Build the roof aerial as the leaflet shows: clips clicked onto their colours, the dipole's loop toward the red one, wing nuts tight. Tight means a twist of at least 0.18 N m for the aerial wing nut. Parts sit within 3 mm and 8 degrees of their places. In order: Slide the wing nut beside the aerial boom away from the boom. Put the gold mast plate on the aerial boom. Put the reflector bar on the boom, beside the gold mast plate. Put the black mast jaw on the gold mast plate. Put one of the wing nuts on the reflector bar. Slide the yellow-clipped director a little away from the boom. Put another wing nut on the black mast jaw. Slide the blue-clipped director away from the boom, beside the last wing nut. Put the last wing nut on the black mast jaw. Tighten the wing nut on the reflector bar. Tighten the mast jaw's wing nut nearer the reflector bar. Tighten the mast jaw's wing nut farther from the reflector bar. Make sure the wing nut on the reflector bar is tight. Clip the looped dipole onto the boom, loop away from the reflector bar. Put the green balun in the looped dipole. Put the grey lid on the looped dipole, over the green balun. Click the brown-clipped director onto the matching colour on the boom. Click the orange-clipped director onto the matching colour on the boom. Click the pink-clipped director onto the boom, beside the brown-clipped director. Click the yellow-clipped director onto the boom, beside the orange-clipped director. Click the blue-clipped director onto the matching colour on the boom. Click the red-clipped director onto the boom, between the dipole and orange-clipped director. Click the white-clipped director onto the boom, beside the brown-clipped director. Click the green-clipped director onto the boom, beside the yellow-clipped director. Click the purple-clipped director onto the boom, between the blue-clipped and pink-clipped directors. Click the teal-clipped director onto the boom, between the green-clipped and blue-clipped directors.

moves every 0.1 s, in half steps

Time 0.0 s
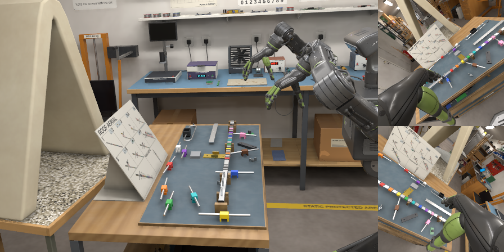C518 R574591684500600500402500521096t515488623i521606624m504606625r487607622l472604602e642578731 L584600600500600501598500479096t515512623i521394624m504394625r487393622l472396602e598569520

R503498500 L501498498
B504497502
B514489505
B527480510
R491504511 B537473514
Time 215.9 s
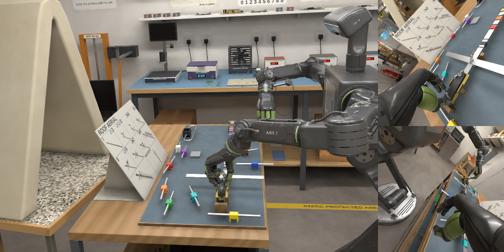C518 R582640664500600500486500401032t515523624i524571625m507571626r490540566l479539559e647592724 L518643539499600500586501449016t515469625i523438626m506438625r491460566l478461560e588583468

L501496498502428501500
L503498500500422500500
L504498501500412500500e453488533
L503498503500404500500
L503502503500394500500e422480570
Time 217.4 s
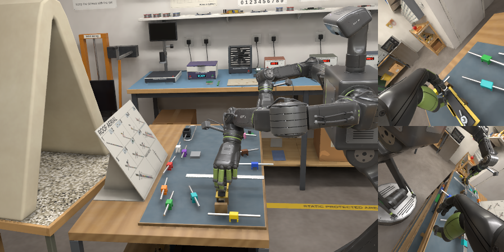C518 R582640664499600500486499401032t515523624i524571625m507571626r490540566l479539559e648592724 L519647540499600501541500591016t515469625i523438626m506438625r491460566l478461560e561581496

hold
L501498498
hold
R501498498
hold
L500500497500520500500
L498502496500566500500
L498502493502602501500e556498424
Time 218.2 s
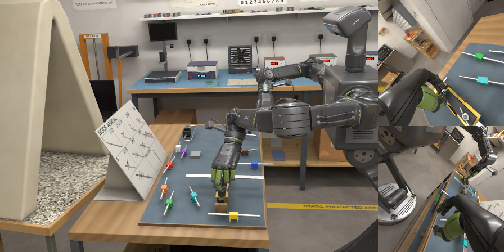C518 R582640664500600499486499401032t515523624i524571625m507571626r490540566l479539559e647592724 L519647540499600500560500580016t515469625i523438626m506438625r491460566l478461560e564581491

L500498494502616501500
L498496496500616500500
L498498496500608500500e575506433
L498498499502600501500
L497498500502588501500t499499500e549500466
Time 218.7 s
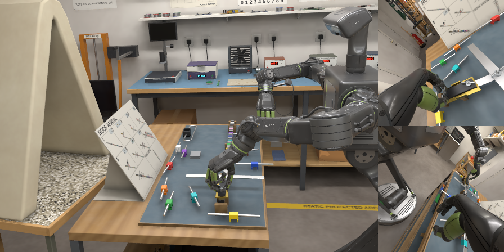C518 R582640664500600500485499401032t515523624i524571625m507571626r490540566l479539559e647593724 L518647539500600500600500491017t516469625i523437626m506438625r491460566l478461560e582582472

L497498500502576501500i501501499
L500498500502572501500t498499499
L500498500502570501500
L500498500500566500500
L497496500500566500500i500502500e488518505
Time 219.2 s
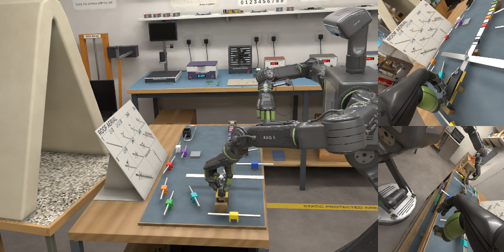C518 R582640664499600500486499401032t515523624i524571625m507571626r490540566l479539559e647593724 L517647539500600500576500435017t515469624i524437625m506438625r491460566l478461560e587582470

L499496502502568501500e483532507
L499498502502576501500e475542513
Re500504500 L500498503500584500500i499502500e461546527
L502498504500592500500t498498500
L502500504500606500500
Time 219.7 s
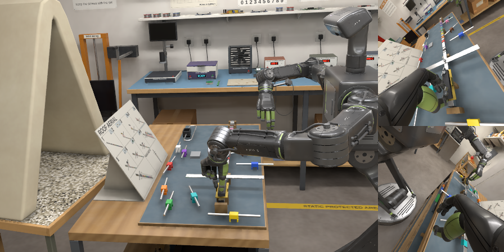C518 R582640664499600500486500401032t515523624i524571625m507571626r490540566l479539559e647593724 L517647540499600501507501400016t515469624i524438626m506438625r491460566l478461560e578592475

L502500504499616502500
L505498504497620500500i500501499e425506586
L506498505498620499500e429488592
L506498502498620499500e441484592
L504494501497584500500t499499500
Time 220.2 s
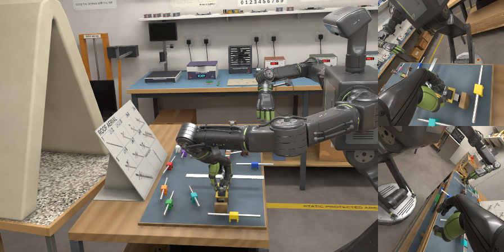C518 R582640664500600500486500401032t515523624i524571625m507571626r490540566l479539559e647593724 L517648542499600502414500448015t515469624i524438625m506438625r491460566l478461560e560592497

L503488500496492499500i500499500
L501484496497416500500
L499482492497386500500
L501484490498380499500t501500500
L501488493500380500500t501501500e578492414
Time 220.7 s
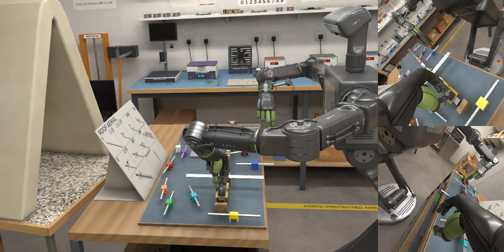C518 R582640664499600500485499401032t515523624i524571625m507571626r490540566l479539559e648592724 L517644541500600500460500408015t514468624i524437625m506438625r491460566l478461560e569593484

L500492494500386503500e576484426
L501496496502398501500
L503498497502406501500
L504498498500414500500
L504496498502422501500
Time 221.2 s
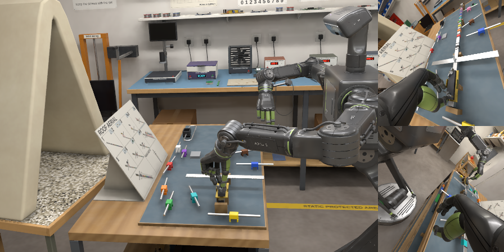C518 R582640664499600500486500401032t515523624i524571625m507571626r490540566l479539559e647592724 L517643540500600500551500414016t515469624i524437625m506438625r491460566l478461560e585590470

L504498498500426503500
L504498498500426500500
L504498498500424500500e499484502
L504498498500424500500
L503496500500420500500
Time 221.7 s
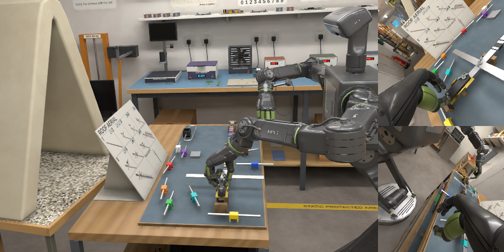C518 R582640664500600500486500401032t515523624i524571625m507571626r490540566l479539559e647593724 L518643539500600500594501467016t515469624i524437625m506438625r491460566l478461560e587587469

L504498501500408500500
L504498501500398500500
L503502503500390500500e422492565
L503508503500384500500
L505514504498382499500e419506592
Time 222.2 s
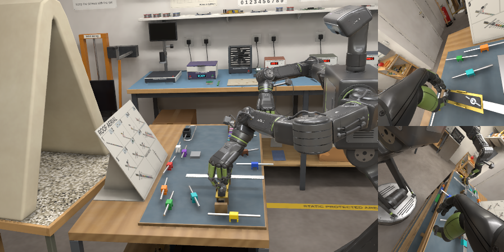C518 R582640664499600500486500401032t515523624i524571625m507571626r490540566l479539559e647592724 L518644540499600502581500559016t515469624i524437625m506438625r491460566l478461560e570586483

L507518504498396499500e437506581
L504512501498480499500e486494519
L501506496498568499500e534494455
L502502491498610499500
L501498493500618500500e578500417
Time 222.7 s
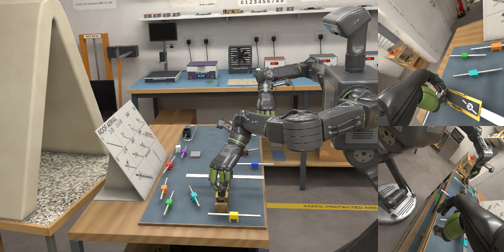C518 R582640664499600499486499401032t515523624i524571625m507571626r490540566l479539559e648592724 L518647540499600501583500556016t515469624i524437625m506438625r491460566l478461560e570587483

L498500496500614500500
L496498499500608500500
L497498500500596500500
L498498499502584501500t499499500
L500498500502578501500i500501501
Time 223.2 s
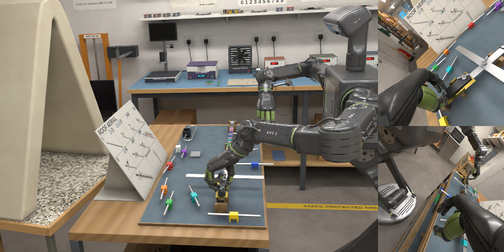C518 R582640664499600500486499401032t515523624i524571625m507571626r490540566l479539559e647592724 L518647539500600500594500465017t516470625i524437625m506438625r491460566l478461560e586588469

Re500502500 L500498500502574501500e511494494
L497498500502572501500
L497498500502572501500i500502500
L499498502500574500500i500502499
L500498503500578500500t499498499e466504523
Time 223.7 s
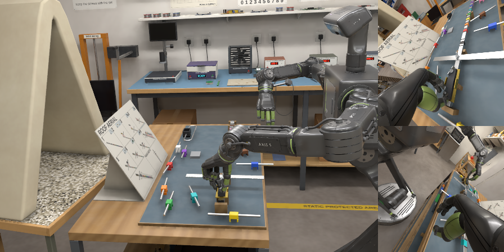C518 R582640664499600500486499401032t515523624i524571625m507571626r490540566l479539559e647592724 L517647540499600500550500414017t516469625i524437626m506438625r491460566l478461560e585588470

L500498503500582500500
L500498503500592500500t498498499
L502498504500606500500i500502499e430510561
L503498505500616500500
L503498505500618500500
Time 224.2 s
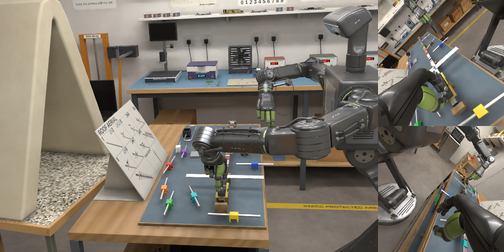C518 R582640664499600500486500401032t515523624i524571625m507571626r490540566l479539559e647592724 L517647541499600500462500407016t515469624i524438625m506438625r491460566l478461560e569590483

L505498504498620499500e429502592
L506498502497620500500
L504494501497574500500i500501500
Re500502500 L503488500498482499500t498499500e505494491
L501484496498410499500i500499500e537490440
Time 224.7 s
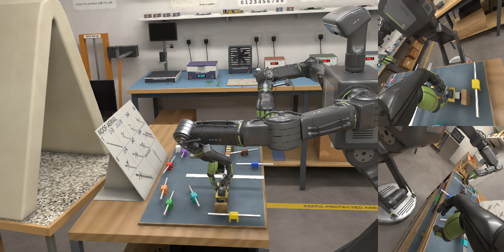C518 R581640664499600499486499401032t515523624i524571625m507571626r490540566l479539559e648592724 L517647542499600501414500449015t515469624i524439625m506438625r491460566l478461560e559590497

L499482492500384500500e560492414
L499484492500380500500t501500500e569494412
L501490493500380500500t501501500e574492419
L501494496500388500500e575488430
L503496497502400501500t501501500e566482446
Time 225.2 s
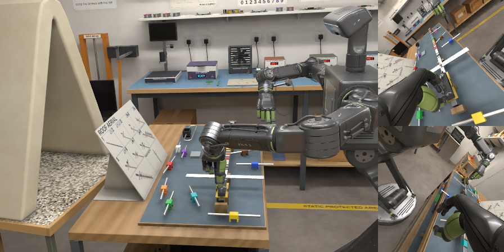C518 R582640664499600500486500401032t515523624i524571625m507571626r490540566l479539559e647592724 L517644540500600500504500400015t514468624i524438625m506438625r491460566l478461560e577587476

L503498497502410501500e550472464
L503498497502420501500
L504496498500428503500
L504498498499430502500
L504498498500432500500
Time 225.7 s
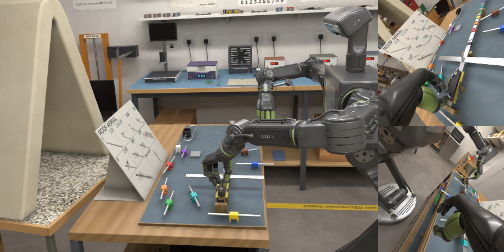C518 R582640664499600500486500401032t515523624i524571625m507571626r490540566l479539559e647592724 L517644539499600500571500429016t515469624i524438625m506438625r491460566l478461560e587582469

L504498498502430501500
L503498500502428501500
L503496500502428501500
L503498500500420500500e463486526
L503498500500408500500
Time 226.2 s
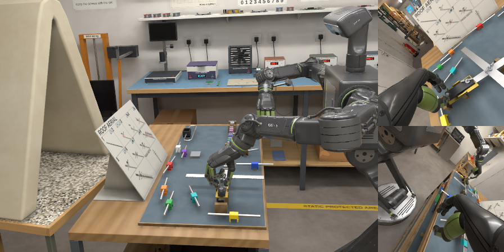C518 R582640664499600500486500401032t515523624i524571625m507571626r490540566l479539559e647593724 L518644539499600501600501490016t515469624i524438625m506438625r491460566l478461560e583581472

L504500501500398500500
L505504504500388500500e419484578
L505510504498382499500
L503514503498382499500e426502590
L506516502498404499500e448506571
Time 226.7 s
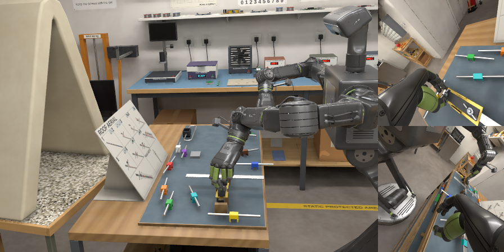C518 R582640664499600500486500401032t515523624i524571625m507571626r490540566l479539559e647592724 L519645540498600501568500574016t515469624i524438625m506438625r491460566l478461560e564579491

L506508502498450499500
hold
hold
L503498497
hold
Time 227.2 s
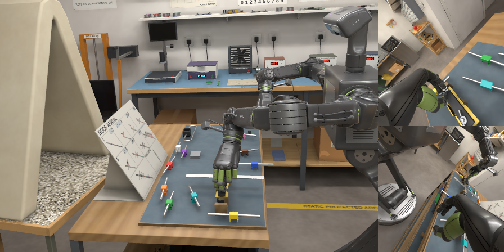C518 R582640664499600500486499401032t515523624i524571625m507571626r490540566l479539559e648592724 L519647540499600500540500592016t515469624i524438625m506438625r491460566l478461560e561579496

L500498497500504500500
L498500496501544498500
L498502496501590498500
L500500494502612501500e564500418
L500500494502618501500
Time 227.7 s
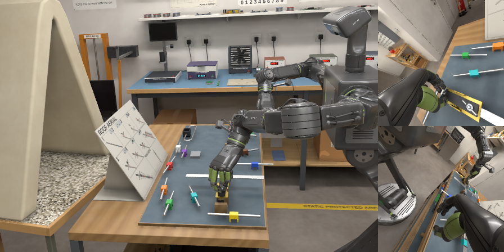C518 R582640664499600499486499401032t515523624i524571625m507571626r490540566l479539559e648592724 L518648540500600501575500566016t515469624i524438625m506438625r491460566l478461560e569579485

L500498497500616500500
L498498499500612500500e574508434
L498498499502598501500i500501500
L498498499502582501500e539496473
L500500500502572501500t499499500
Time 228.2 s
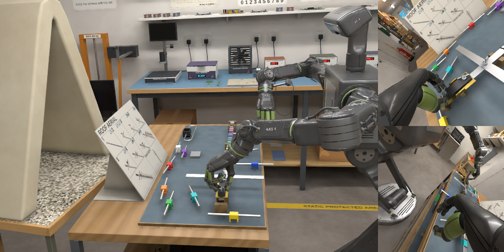C518 R582640664499600500485500401032t515523624i524571625m507571626r490540566l479539559e647592724 L517648539500600500594500466017t516470624i524437625m506438625r491460566l478461560e585581471

L500498500502570501500i500501500
L498498499500568500500
L497498500500566500500t498499500e494518500
L499496502502566501500i500502500e489530504
L499498502502572501500e477540511
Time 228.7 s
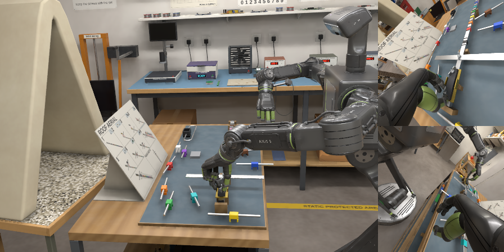C518 R582640664499600500486499401032t515523624i524571625m507571626r490540566l479539559e647593724 L517647540500600500556500417017t516469625i524437626m506438625r491460566l478461560e585584470

Re499498502 L500498503500582500500i499502500e465548522
L500498503500590500500
L500500503500602500500t498498500
L502498504500614500500
L505498504498618499500
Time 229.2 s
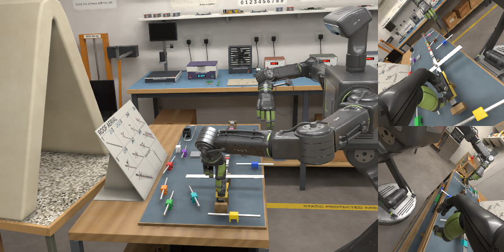C518 R582640664499600500486500401032t515523624i524571625m507571626r490540566l479539559e647592724 L517647541499600501471500404016t515469625i523438626m506438625r491460566l478461560e571593481

L506500505498620499500e429494590
L506500505497620500500e437490593
L506496502497604500500t499499499i501501499e454488577
L503490500498520499500
L500484497497432500500i501499500
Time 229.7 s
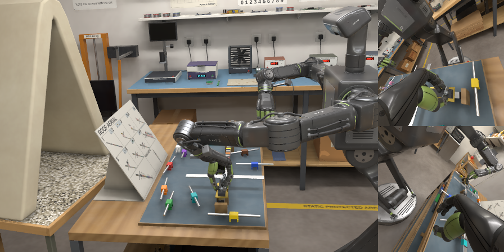C518 R581640664500600499486499401032t515523624i524571625m507571626r490540566l479539559e648592724 L517647542499600501411499455015t515469625i524439625m506438625r491460566l478461560e559591498

L499482492497392500500
L501482490500382500500
L501488493500380500500t501501500
L500494494500382500500e574492424
L501496496502394501500
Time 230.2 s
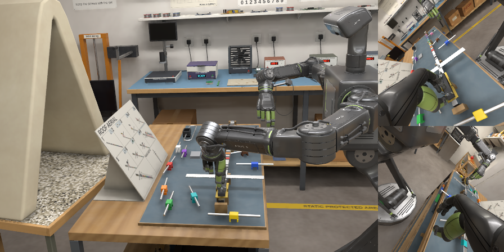C518 R582640664499600500485500401032t515523624i524571625m507571626r490540566l479539559e648592724 L517644540500600499497499400015t515468624i524438625m506438625r491460566l478461560e576591477

L503496497502406501500
L504498498502414501500
L504498498502420501500e534484479
L504498498502424501500
L504496498500426500500
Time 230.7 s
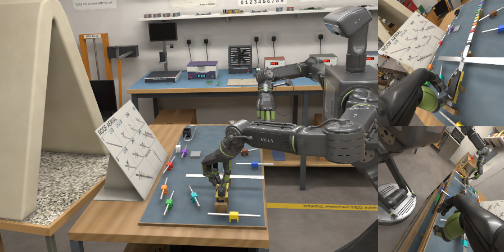C518 R582640664500600500485500401032t515523624i524571625m507571626r490540566l479539559e647592724 L517644539500600500570500428016t515469624i524438625m506438625r491460566l478461560e587588469

L504498498500424500500
L504498498500424500500e489494506
L503498500500422500500
L503498500500412500500e457488531
L504500501500402500500
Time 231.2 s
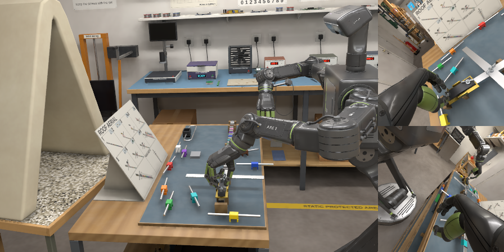C518 R582640664499600500486500401032t515523624i524571625m507571626r490540566l479539559e647592724 L518644539500600501600500494016t515469624i524438625m506438625r491460566l478461560e583586472

L504500501499392502500
L503504503500386500500e417496579
L503512503500382500500
L505516504498384499500e428498591
L506514502498450499500e466486548
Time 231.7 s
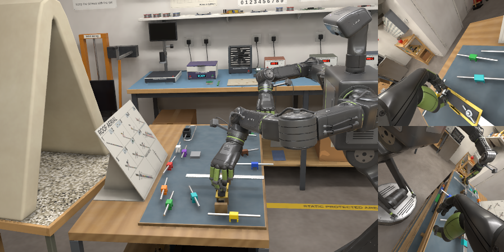C518 R582640664499600500486500401032t515523624i524571625m507571626r490540566l479539559e647593724 L518646540498600502555499584016t515469624i524438625m506438625r491460566l478461560e563586491

L503506497498546499500e521488473
L502502491498602499500
L501500493498618499500
L498498496498614499500
L497498497500608500500
